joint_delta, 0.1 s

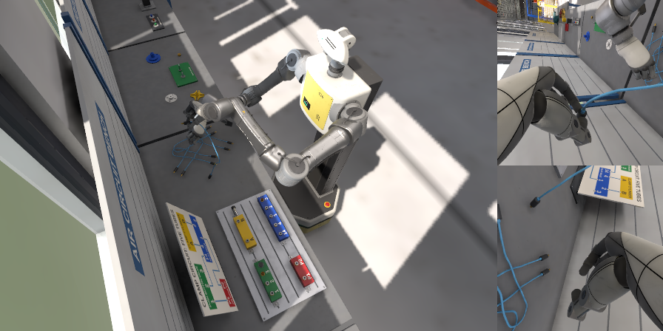R joints 26 26 -16 109 30 -67 -50, 725 -232 172, 66 -25 -71, 35 94 0, 14, tips 16 30 122, 18 72 123, 7 47 80, -11 44 71. L joints 86 38 -55 97 75 -54 -36, 736 -69 471, 69 -13 -71, 18 98 0, 1, tips 18 -40 122, 19 -65 123, 7 -49 66, -11 -47 59. Torso joints 794. Base. Camera 848 783 1406, -23 -49 -84, -91 42 0

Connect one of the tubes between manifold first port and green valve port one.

Rt500500500i500500500m500500500r500500500 L462521496562469511523499t501488495i502510496m500500500r500500500 B500500500
